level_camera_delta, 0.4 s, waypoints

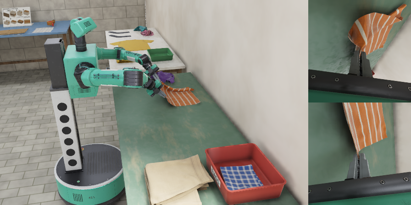R 44 875 1856, 66 71 27, 71 -70 11, 2. L 12 875 2128, 56 68 -47, 78 -62 3, 2. Base. Camera 968, -1 45 89, 100 3 0

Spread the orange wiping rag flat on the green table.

R460533495497503500498 L463535492527508513498 B500500500
